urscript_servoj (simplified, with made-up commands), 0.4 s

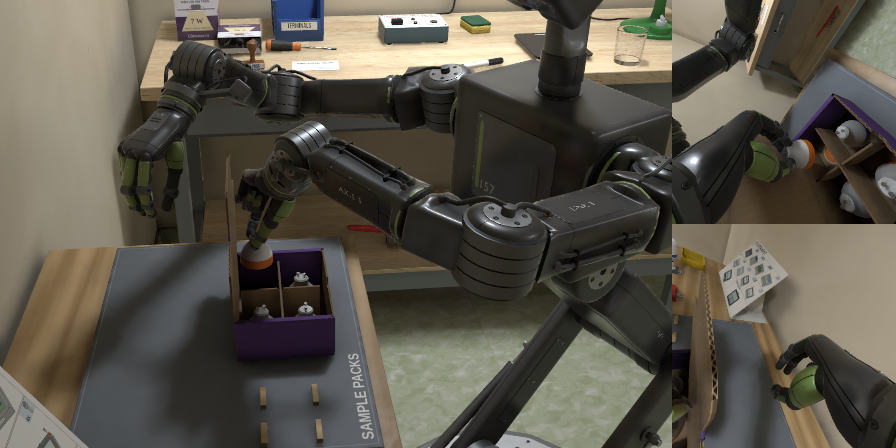R joints 75 54 -49 97 76 -70 17, 573 -238 196, 16 18 -97, 90 37 22, 22, tips 15 28 124, 24 65 125, 6 65 125, -10 40 66, -22 40 59. L joints 97 8 -86 86 104 -52 -49, 447 -167 140, 38 -19 -91, 45 89 0, 15, tips 15 -32 125, 23 -62 125, 6 -61 126, -10 -43 56, -22 -42 51. Torso joints 341. Base. Camera 903 769 754, -46 -73 -50, -84 54 0
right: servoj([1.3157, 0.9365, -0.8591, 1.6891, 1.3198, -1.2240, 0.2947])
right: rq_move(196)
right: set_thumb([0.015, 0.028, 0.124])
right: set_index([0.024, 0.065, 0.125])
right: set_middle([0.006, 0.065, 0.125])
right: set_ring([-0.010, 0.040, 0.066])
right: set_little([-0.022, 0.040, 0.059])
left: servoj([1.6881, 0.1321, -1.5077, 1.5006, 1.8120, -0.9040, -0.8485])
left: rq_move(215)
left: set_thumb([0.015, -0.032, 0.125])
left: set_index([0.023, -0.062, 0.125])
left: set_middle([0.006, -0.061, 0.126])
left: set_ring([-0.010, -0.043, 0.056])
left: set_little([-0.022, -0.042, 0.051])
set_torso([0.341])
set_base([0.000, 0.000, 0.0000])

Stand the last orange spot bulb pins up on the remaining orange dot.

right: set_ring([-0.010, 0.041, 0.065])
right: set_little([-0.021, 0.039, 0.058])
left: servoj([1.6752, 0.1323, -1.5144, 1.5036, 1.8000, -0.8943, -0.8483])
left: rq_move(254)
left: set_thumb([0.015, -0.044, 0.121])
left: set_index([0.023, -0.059, 0.124])
left: set_middle([0.006, -0.054, 0.123])
left: set_ring([-0.011, -0.043, 0.055])
